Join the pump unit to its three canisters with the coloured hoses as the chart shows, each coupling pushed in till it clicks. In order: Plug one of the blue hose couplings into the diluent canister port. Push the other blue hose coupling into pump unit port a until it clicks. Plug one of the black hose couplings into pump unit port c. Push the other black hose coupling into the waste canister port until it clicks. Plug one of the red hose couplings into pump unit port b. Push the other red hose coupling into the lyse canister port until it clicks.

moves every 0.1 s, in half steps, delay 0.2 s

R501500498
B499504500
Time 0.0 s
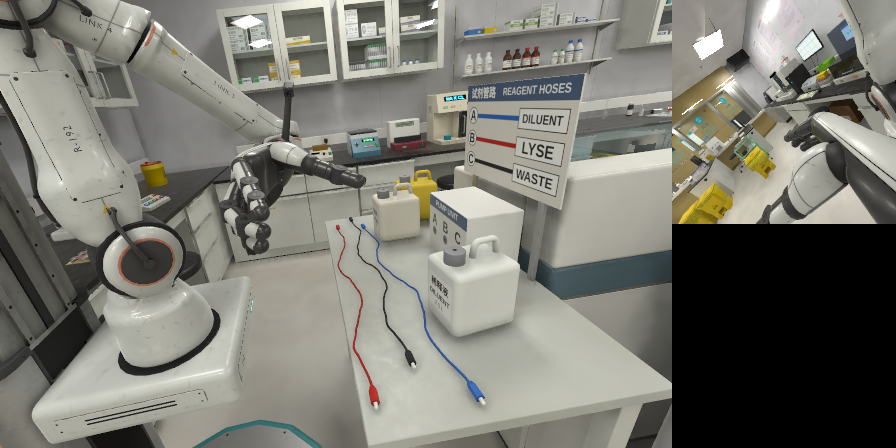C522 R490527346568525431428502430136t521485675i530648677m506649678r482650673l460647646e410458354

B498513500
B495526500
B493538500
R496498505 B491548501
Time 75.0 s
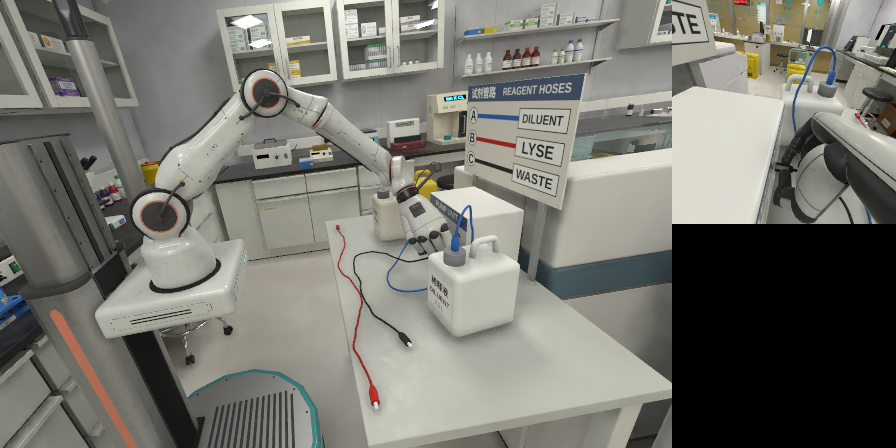C522 R571605434547588497494500400000t521551653i526580655m509564589r486562579l469559572e460492441

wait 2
R501500498
R502498499500498500500
R507498498500496500500
R506496500
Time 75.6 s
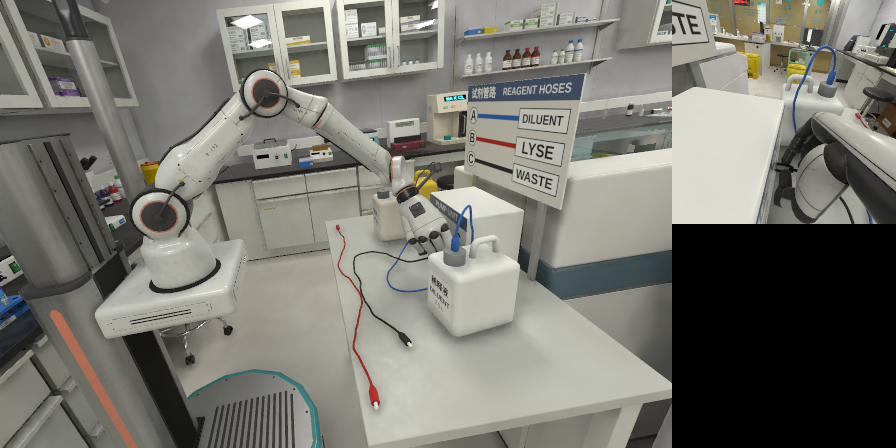C522 R571605434547588497495500400000t521551654i526580655m509564589r486562579l469559572e459491441

R502496499502498501500
R501496498502498501500
R498496499500498500500
R496496499500498500500
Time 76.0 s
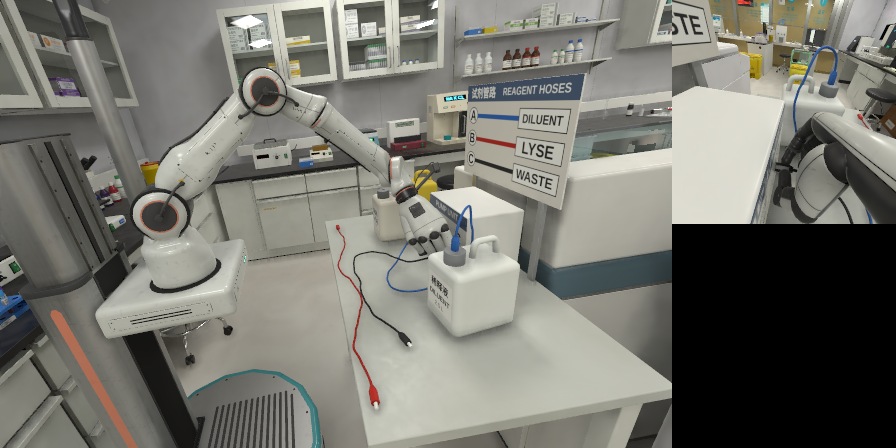C522 R571605434547588499497500400000t521551654i526580655m509564589r486562579l469559572e459490440

hold
R496496499500498500500t505520490
Rt504519490i503482490
hold
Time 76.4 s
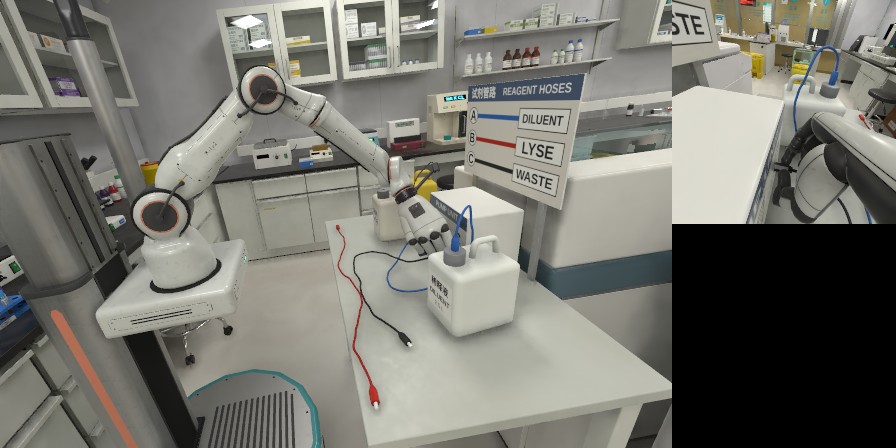C522 R570605434547588499499500400000t522551654i526580656m509564589r486562579l469559572e458489440

hold
hold
R501496502
R498498499500500500500t504520489i493483489
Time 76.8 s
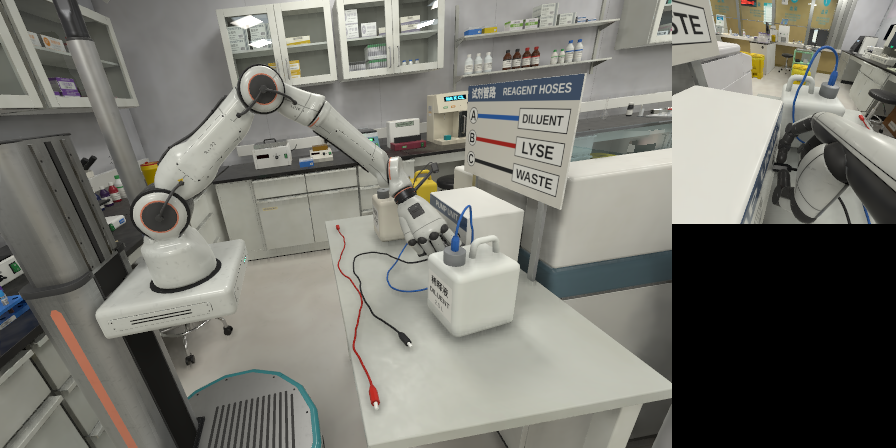C522 R570605434547588499498500400000t523551655i536579657m509564589r486562579l469559572e458489440

hold
hold
hold
hold
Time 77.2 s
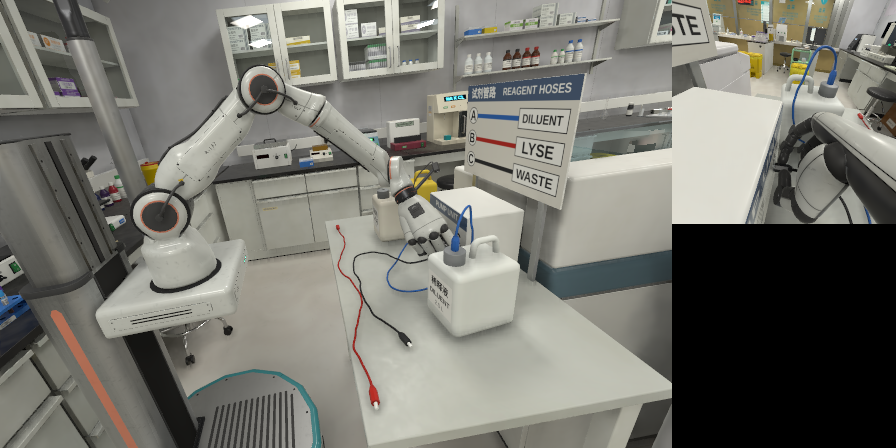C522 R570605434547588499497500400000t521551654i529580657m509564589r486562579l469559572e458490440

Rt505516492i501484490
Rt502506497i500494497
Rt500499500i501500500
Rt500499500i501501500
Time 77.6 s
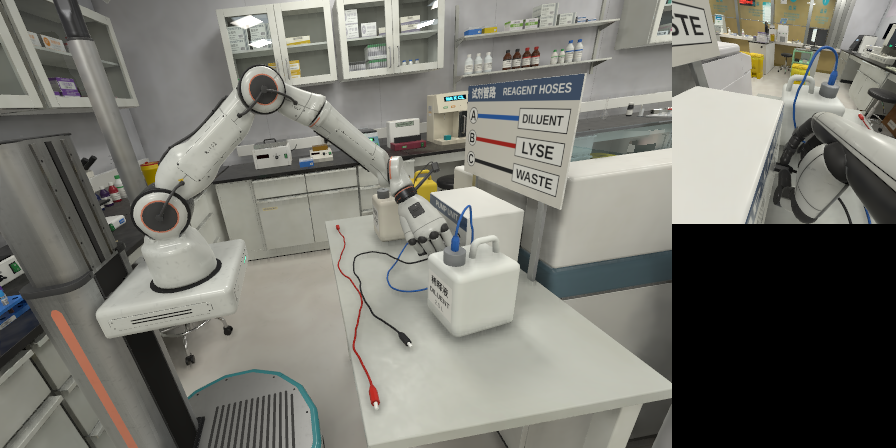C522 R570605434547588499498500400000t521551654i527580657m509564589r486562579l469559572e458489440

Rt500498500i501502500
Rt500498500i500503500
Rt500495500i499507500m500500502r500499501l500499501
Rt501493500i497508500m500499508r500497506l501498505
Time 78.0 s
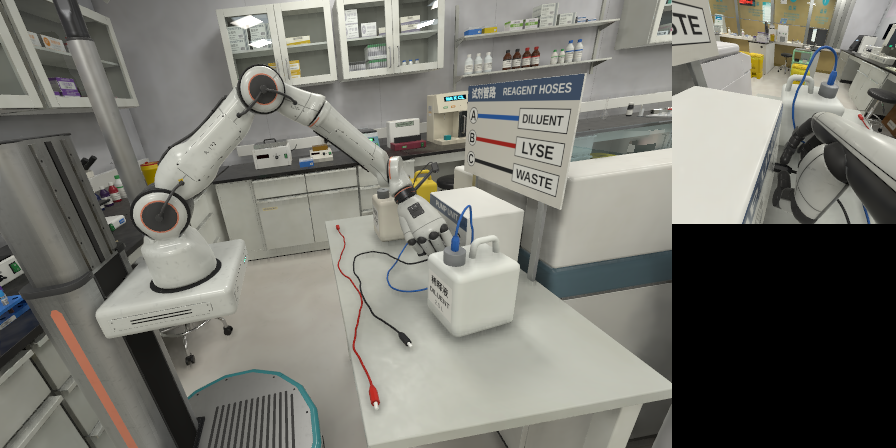C522 R570605434547588499498500400004t522548654i529582657m509564589r486562579l469559572e458489440

Rt502494500m500497510r500498505l500498504
Rt502499500i498503500m500498511r500498509l501498508
Ri499501500m500500508l500499505
Rt501502500i499500500r500500505l501500505
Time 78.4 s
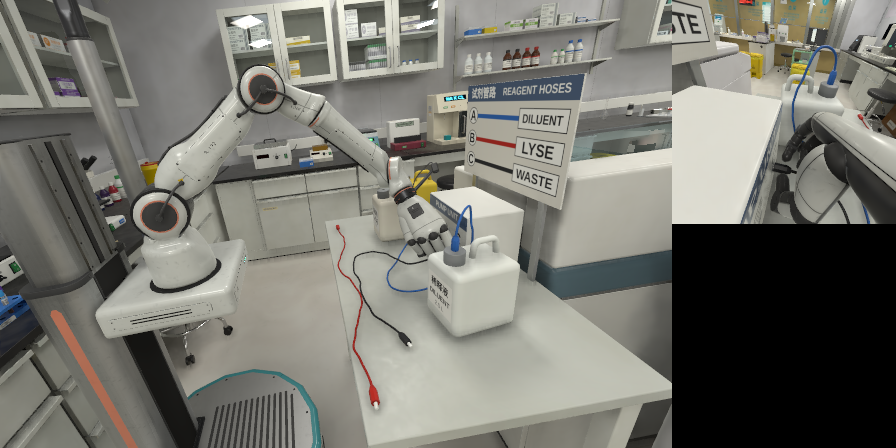C522 R570605434547588499498500400013t523542654i526589657m509561598r486559584l469557576e458489440

Rm500501503r500500503l501500502
Rr500500503l501500502
Rl500500502
Rr500499502l500500502
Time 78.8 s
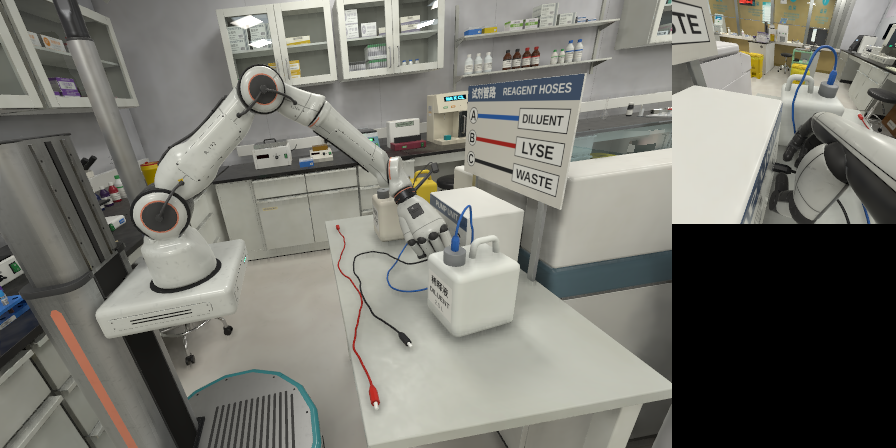C522 R570605434547588499498500400011t524543654i525590657m509562605r486558592l470556583e458489440

hold
R499496498500498500500t500499500i499501500l501499501
R494476498497492503500
R486452498493486504500i500501500
R476436495488478507500
R470432487484474510500
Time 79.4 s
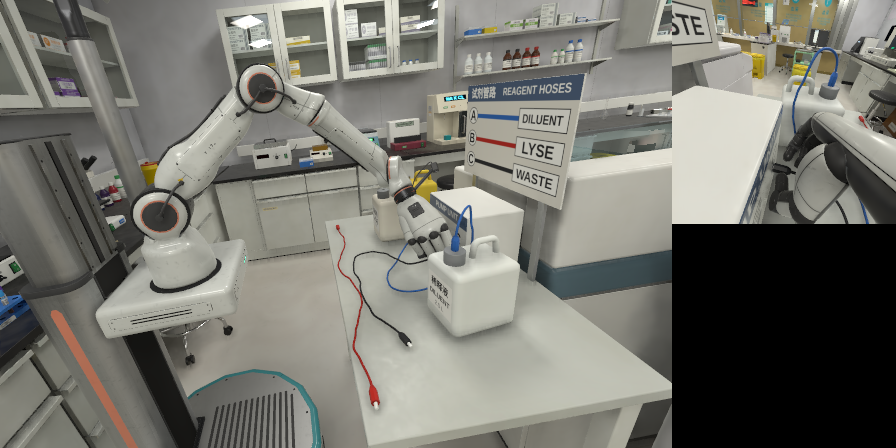C522 R569602434546589499502498400013t524543654i524591657m509562605r486557594l470555585e455486439

R468438482484472510500
R468448480483470509500
R468458476482470511500
R468464476482472511500
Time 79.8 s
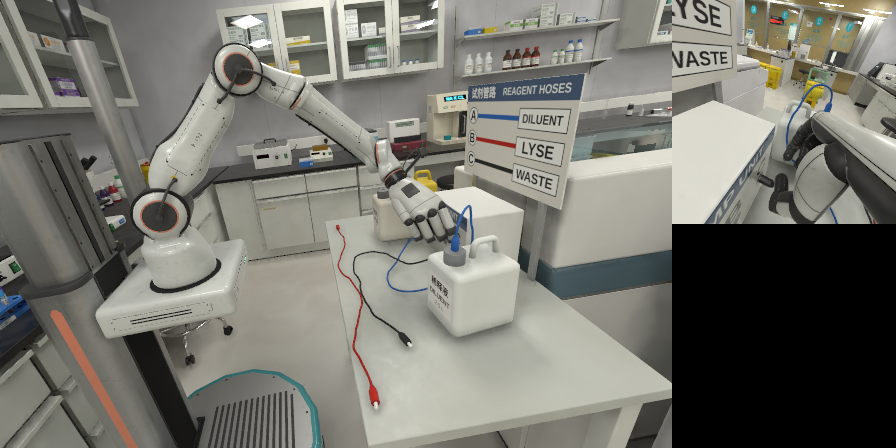C522 R562588430539592497526486404013t524543654i525591657m509562605r486557594l470555585e444475435

R466470473483472509500
R466474473484470510500
R465476471484470510500
R464480468484470510500
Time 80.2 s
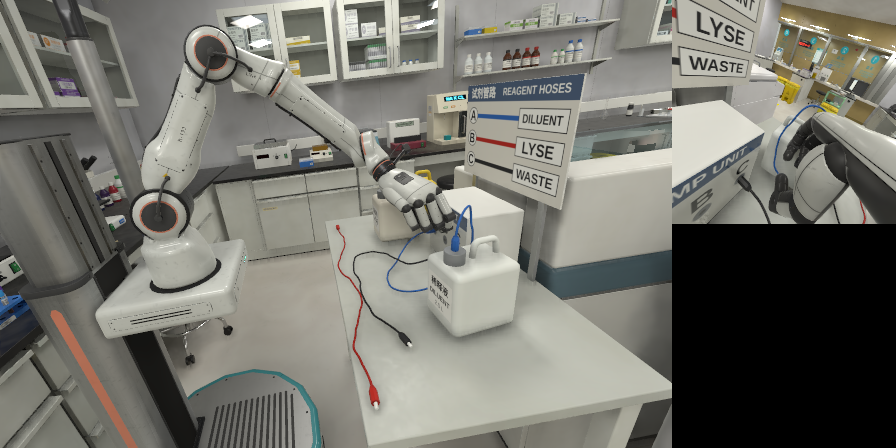C522 R554581425533594493548477415013t524543654i525591657m509562605r486557594l470555585e434468430

R464482468484470510500
R462484468484470510500
R462488466484470510500
R462490466484470510500
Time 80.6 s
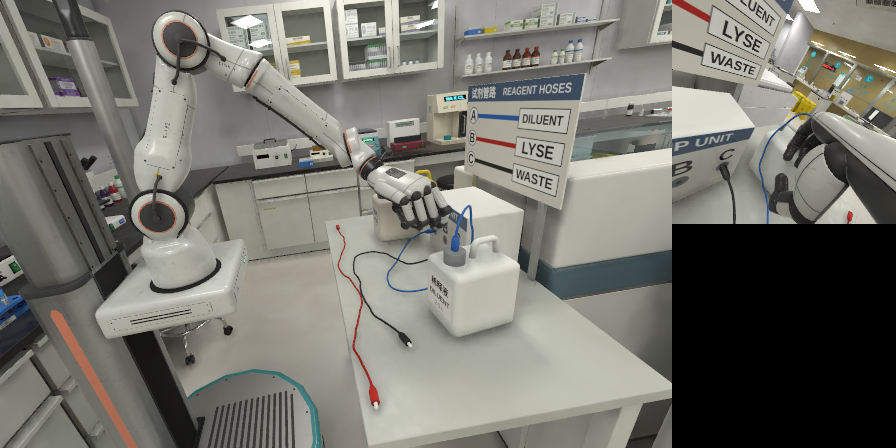C522 R547578419528595488566472430013t524543654i525591657m509562605r486557594l470555585e424463425

R463492464487470509500
R463494462487470509500
R463498462484470510500
R463502462484470512500
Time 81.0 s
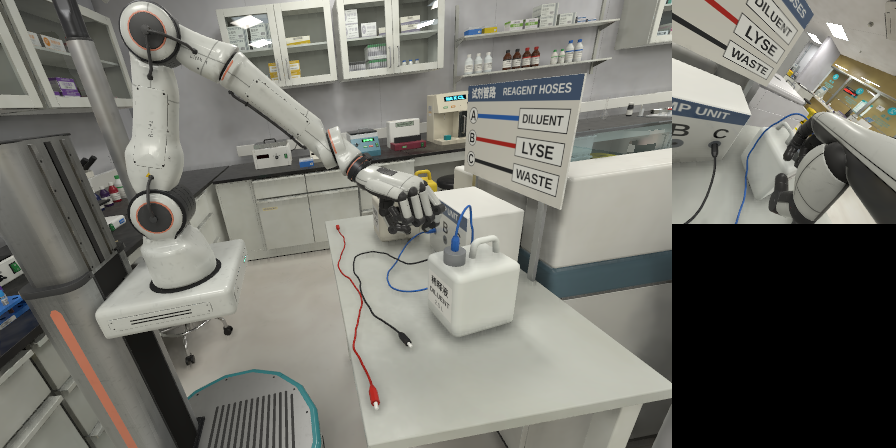C522 R539576411524596483582471451013t524543654i525591657m509562605r486557594l470555585e413460420

R466506461484470510500
R468508459486472511500
R469514457486472512500
R471516458484472510500
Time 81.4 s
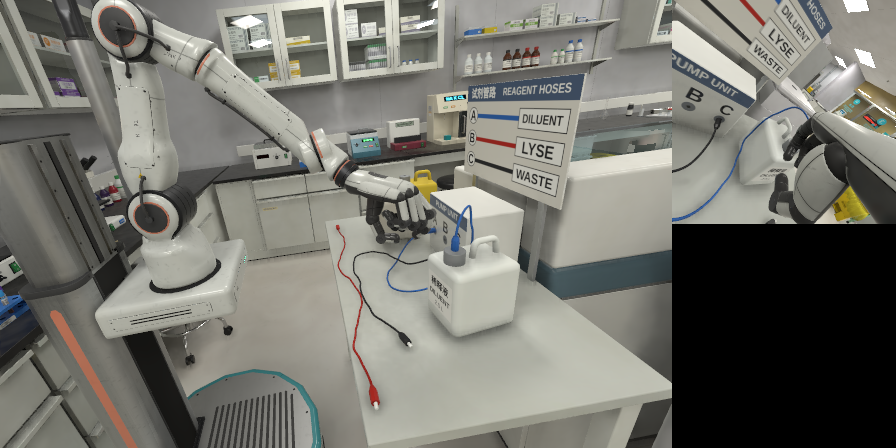C522 R532577402521595476593473475013t524543654i525591657m509562605r486557594l470555585e406459418

R477522460486474511500
R482522463487476509500
R485524466487478509500
R486528469489482507500
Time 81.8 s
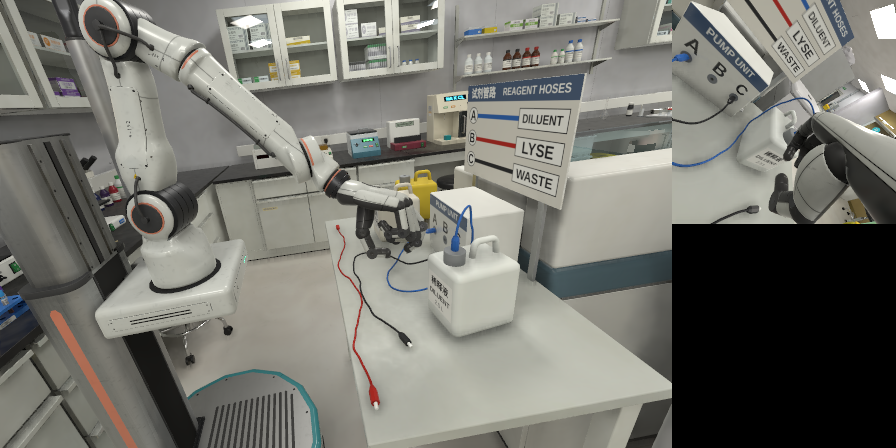C522 R526581393519593469598480498013t524543654i525591657m509562605r486557594l470555585e405458416

R490530470489484507500
R494534471489482507500
R497538470488482507500
R501556467485480508500
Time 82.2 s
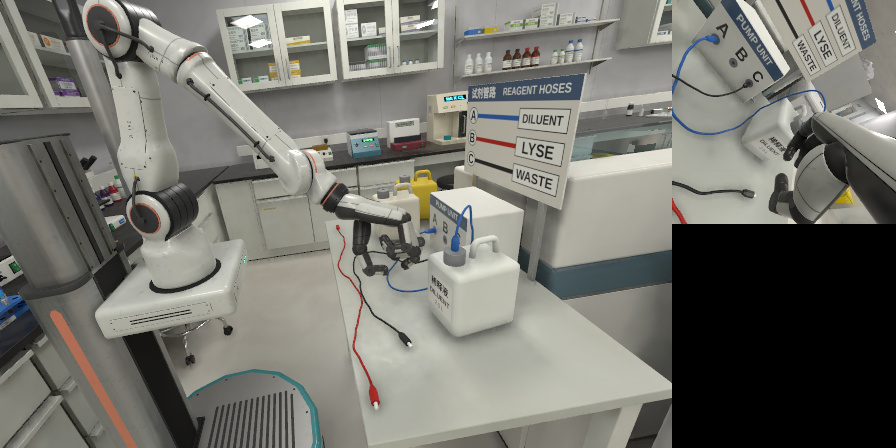C522 R524587386518592464598486514013t524543654i525591657m509562605r486557594l470555585e409459414

R506576464484476510500
R509580471485478508500
R508570481490484505500
R505552491493490504500
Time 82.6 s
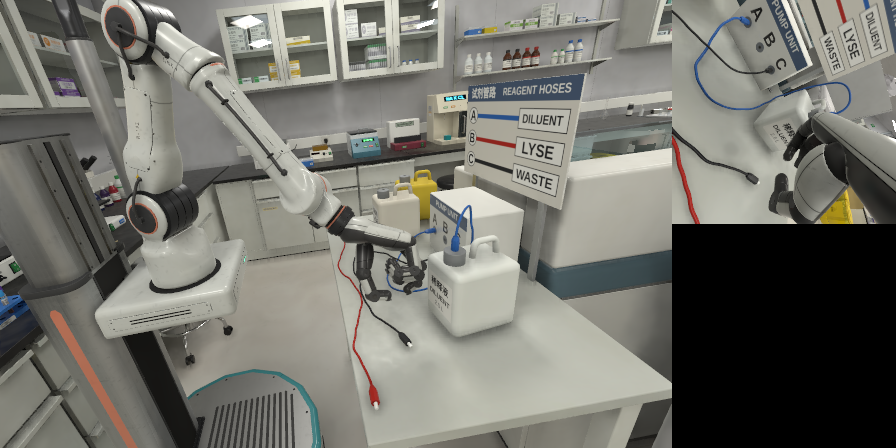C522 R525601378518589457595496531013t524543654i525591657m509562605r486557594l470555585e424464408

R503538497496494501500
R500522500496496499500
R498506499498498499500
hold
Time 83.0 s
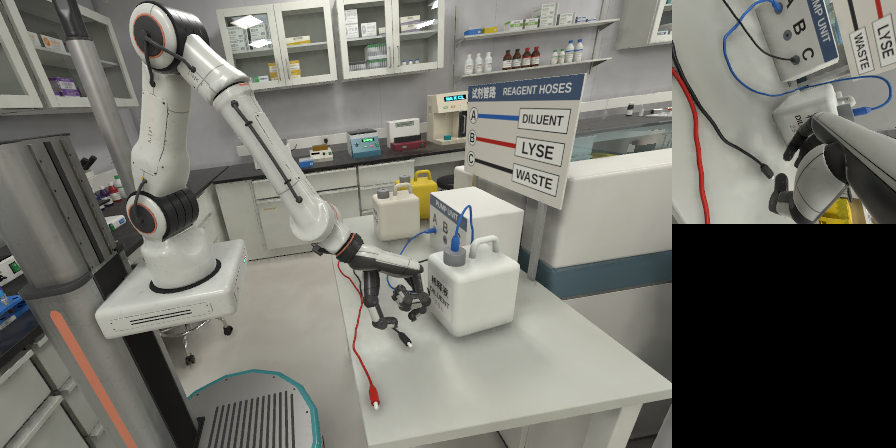C522 R526613376519587454593500537013t524543654i525591657m509562605r486557594l470555585e433468405

hold
hold
R500502500
R501506498
R499510498
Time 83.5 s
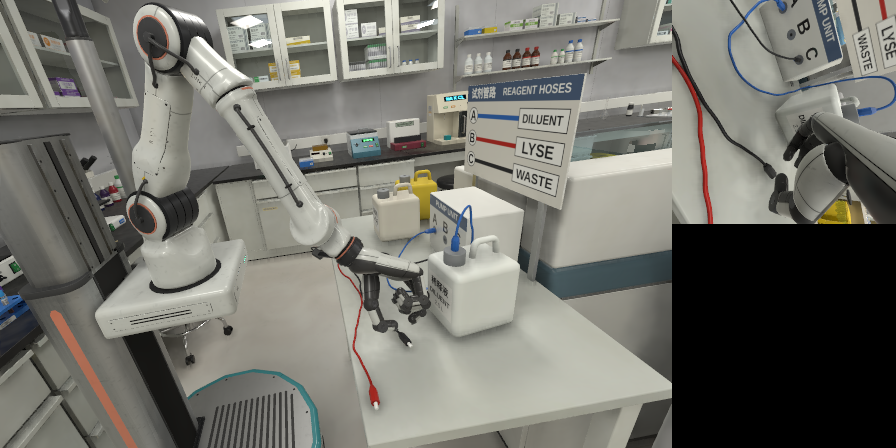C522 R526613376519587454593500538013t524543654i525591657m509562605r486557594l470555585e433468405

R499510498
R499508498
R499508498
R499510498
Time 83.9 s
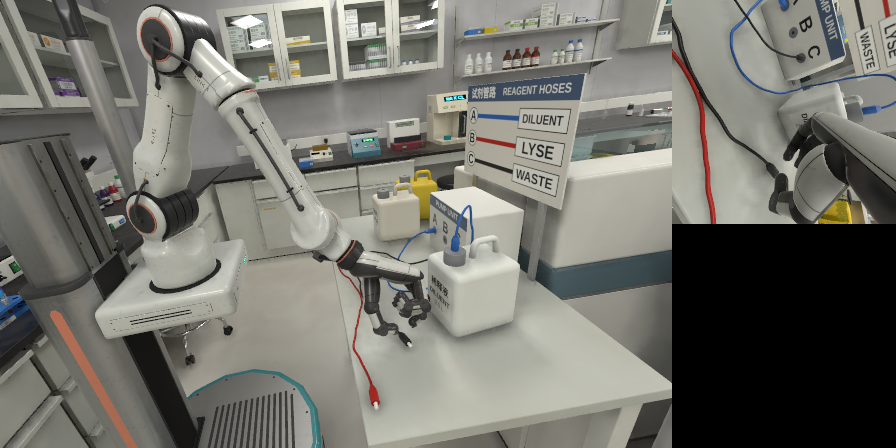C522 R526615375519587454593500538013t524543654i525591657m509562605r486557594l470555585e435469404

R498510499501502498500
R498510499
R498510499500500500500
R498510499
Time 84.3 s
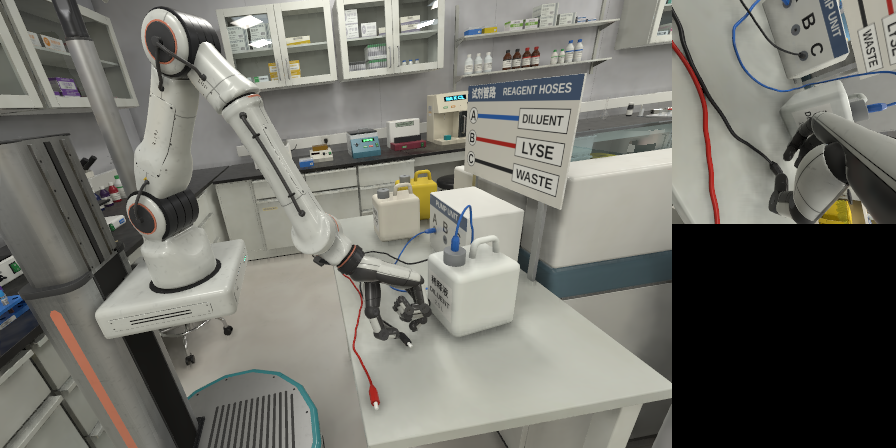C522 R526618375519587454593500537013t524543654i525591657m509562605r486557594l470555585e437470404

R498510501
R498508501
R500506500
R500506500
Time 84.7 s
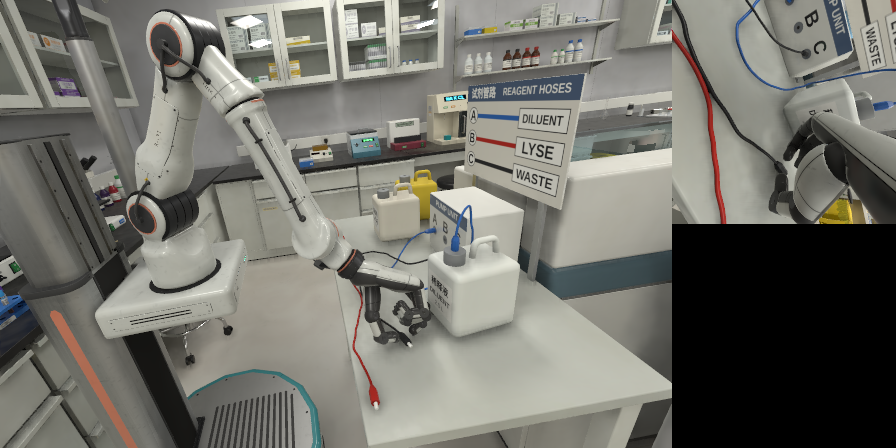C522 R526620375519587454593500537013t524543654i525591657m509562605r486557594l470555585e439471403

R498506499
R498506501
R498508501
R498498499
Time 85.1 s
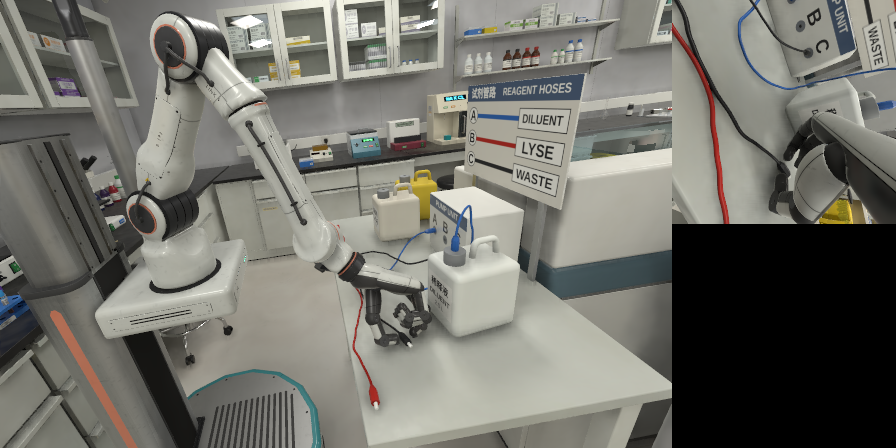C522 R526621375519587454593500537013t524543654i525591656m509562605r486557594l470555585e440472403

hold
hold
hold
hold
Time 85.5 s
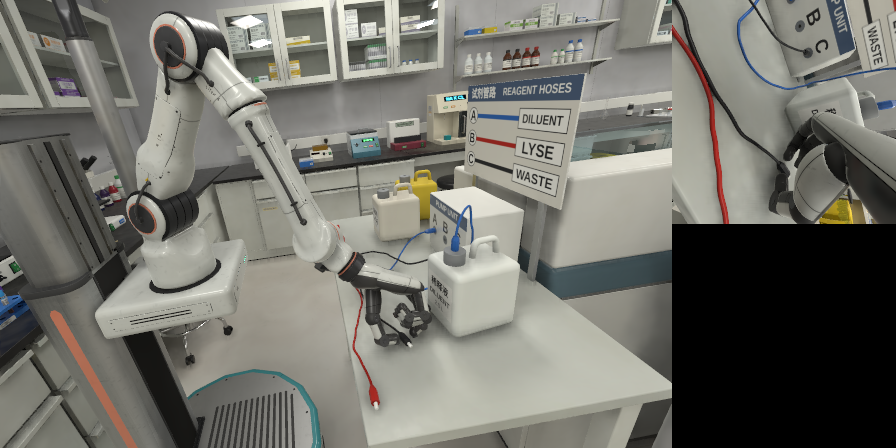C522 R526621375519587454593500537013t524542654i525591657m509562605r486557594l470555585e440472403

hold
R496500501
Rt500503500i500497500
R498500499t500505500i500495500
hold
Rt500503500i500495500
Rt500502500i500495500
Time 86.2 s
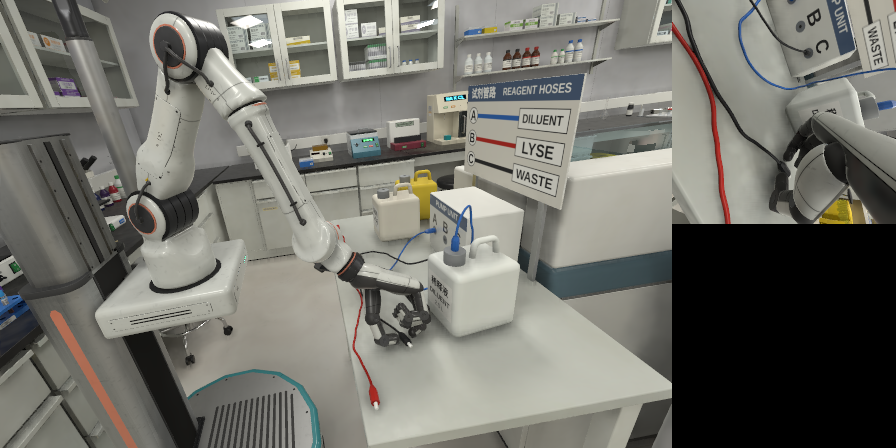C522 R526621375519587454593500537007t524547654i525587656m509562605r486557594l470555585e440472403

hold
Rt500502500i500495500
Rt500503500i500495500
Rt500499500i500499500
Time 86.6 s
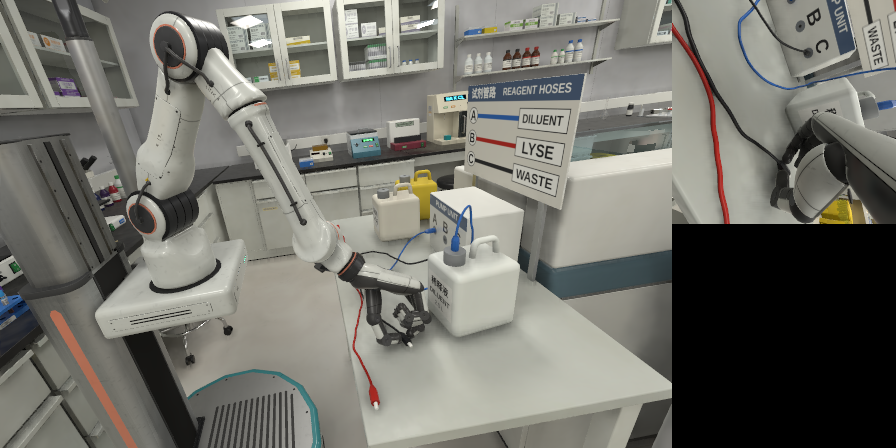C522 R526621375519587454593500537003t524548654i525583656m509562605r486557594l470555585e440472403

Rt500501499i500499499m500500499r500500499l500500499
R498500499t501502498i501498498m500499495r500500496l501500496
R498494499
R498484499t501503499m500500495r500500496l501501496
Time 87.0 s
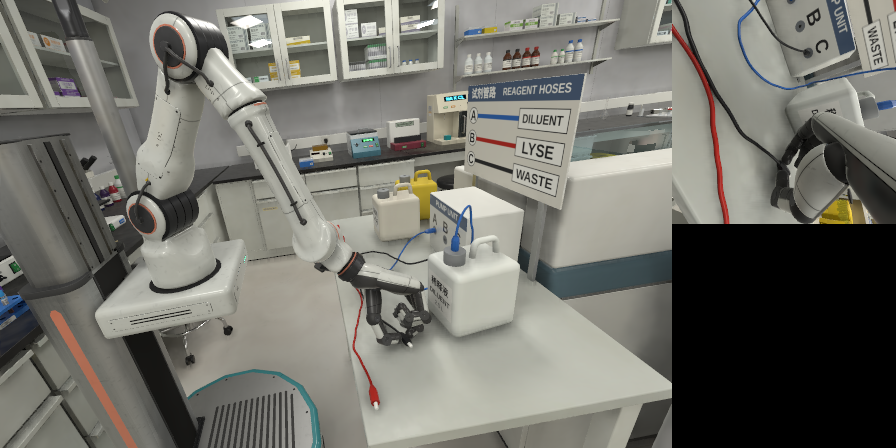C522 R526621375519587454593500537002t524548654i526582656m509562605r486557593l470555584e440472403

R500478500t500502500i500498500m500500495r500500496l500501496
R499480502
R499486502m500501498r499501497l500501498
R498494499r499502499
